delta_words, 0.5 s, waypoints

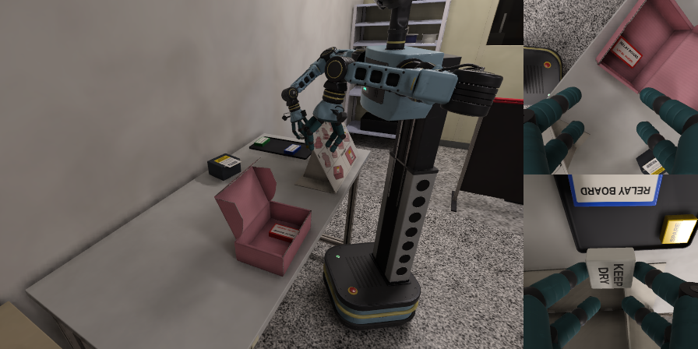R 194 564 1459, 31 93 -21, 55 0 83, 36, tips 18 -26 131, 19 26 131, -19 18 129, -19 -18 129. L 162 355 827, -21 98 -2, -96 -21 -19, 52, tips 19 34 131, 19 -34 131, -19 -34 131, -19 34 131. Base. Camera 1501, -2 48 88, 100 5 0

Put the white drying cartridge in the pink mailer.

R left 86 up 53 near 114 tipnear 1 cw 27 tipright 1 close 16t500508498i500486496m500494499r500505499 L left 1 down 1 near 1 tipaway 0 open 1t500500500i500500500m500500500r500501500 B500499500
